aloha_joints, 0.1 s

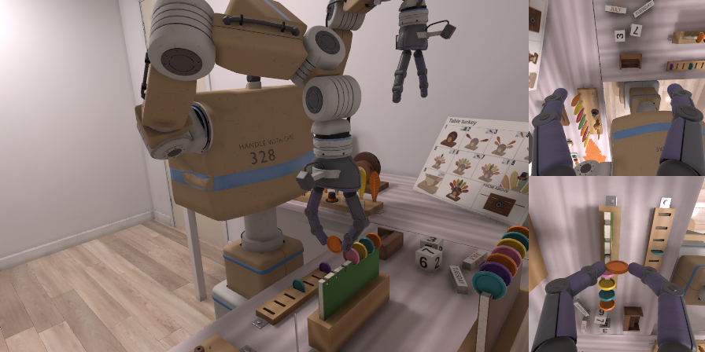R joints 128 20 -117 98 -71 32 -14, 405 -196 166, -1 0 -100, -100 0 1, 27, tips 0 -22 146, 0 22 146. L joints 161 -4 -143 72 -79 81 -133, 371 173 384, 0 0 -100, 0 -100 0, 126, tips 0 75 146, 0 -74 147. Torso joints 435. Base. Camera 718 -642 424, -71 66 -25, 70 71 -8
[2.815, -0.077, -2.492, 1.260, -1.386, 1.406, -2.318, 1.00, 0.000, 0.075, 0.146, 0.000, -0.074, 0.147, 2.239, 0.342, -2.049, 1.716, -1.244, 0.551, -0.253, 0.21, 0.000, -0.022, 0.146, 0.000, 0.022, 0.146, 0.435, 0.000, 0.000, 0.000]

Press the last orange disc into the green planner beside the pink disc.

[2.816, -0.076, -2.491, 1.262, -1.387, 1.406, -2.318, 1.00, 0.000, 0.075, 0.146, 0.000, -0.074, 0.147, 2.207, 0.318, -2.072, 1.655, -1.229, 0.531, -0.287, 0.10, 0.000, -0.016, 0.144, 0.000, 0.014, 0.144, 0.435, 0.000, 0.000, 0.000]
